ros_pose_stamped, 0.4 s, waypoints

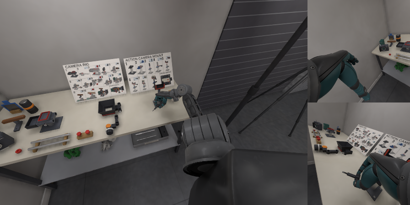R 176 -647 953, 31 14 -94, 82 -54 19, 10, tips 15 28 124, 15 62 126, 7 44 64, -10 41 57. L 631 81 1275, 13 -15 -98, -99 5 -14, 96, tips 15 12 123, 21 -106 124, 4 -106 125, -13 -107 122. Base. Head -86 46. Camera 165 -80 1570, 5 -69 -72, -100 -7 0
right_pose: {position: {x: 0.1755, y: -0.6473, z: 0.9532}, orientation: {x: 0.861, y: 0.479, z: 0.171, w: 0.016}}
right_gripper: {position: 0.0102}
right_thumb: {thumb_x: 0.0151, thumb_y: 0.0279, thumb_z: 0.1242}
right_index: {index_x: 0.0153, index_y: 0.0620, index_z: 0.1255}
right_middle: {middle_x: 0.0066, middle_y: 0.0443, middle_z: 0.0642}
right_ring: {ring_x: -0.0097, ring_y: 0.0414, ring_z: 0.0569}
left_pose: {position: {x: 0.6314, y: 0.0813, z: 1.2753}, orientation: {x: 0.681, y: -0.725, z: 0.098, w: 0.004}}
left_gripper: {position: 0.0960}
left_thumb: {thumb_x: 0.0150, thumb_y: 0.0120, thumb_z: 0.1231}
left_index: {index_x: 0.0211, index_y: -0.1056, index_z: 0.1242}
left_middle: {middle_x: 0.0040, middle_y: -0.1062, middle_z: 0.1253}
left_ring: {ring_x: -0.0126, ring_y: -0.1069, ring_z: 0.1215}
base: {forward: 0.0000, left: 0.0000, turn_left: 0.000}
head: {pan: -1.500, tilt: 0.806}

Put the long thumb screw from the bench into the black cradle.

right_pose: {position: {x: 0.1066, y: -0.7159, z: 0.9912}, orientation: {x: 0.890, y: 0.336, z: 0.248, w: 0.182}}
right_gripper: {position: 0.0000}
right_thumb: {thumb_x: 0.0170, thumb_y: 0.0476, thumb_z: 0.1182}
right_index: {index_x: 0.0182, index_y: 0.0438, index_z: 0.1189}
right_middle: {middle_x: 0.0067, middle_y: 0.0453, middle_z: 0.0628}
right_ring: {ring_x: -0.0107, ring_y: 0.0426, ring_z: 0.0558}
left_pose: {position: {x: 0.6316, y: 0.0812, z: 1.2759}, orientation: {x: 0.681, y: -0.725, z: 0.098, w: 0.004}}
head: {pan: -1.497, tilt: 0.806}
